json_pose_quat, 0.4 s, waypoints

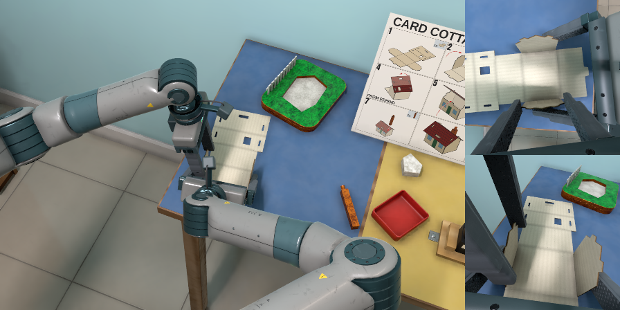R 673 -166 19, 76 14 -63, 18 -98 0, 128. L 658 -122 68, 4 -18 -98, -97 -23 0, 74. Base. Camera 42 -423 1094, 53 20 -82, 39 -92 3
{"right": {"position": [0.673, -0.166, 0.019], "rotation": [0.039, -0.900, -0.082, -0.427], "gripper": 0.128}, "left": {"position": [0.658, -0.122, 0.068], "rotation": [0.059, 0.782, -0.617, 0.071], "gripper": 0.074}, "base": [0.000, 0.000, 0.000]}

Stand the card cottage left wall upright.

{"right": {"position": [0.674, -0.166, 0.019], "rotation": [0.040, -0.899, -0.083, -0.428]}, "left": {"position": [0.658, -0.123, 0.068], "gripper": 0.086}}
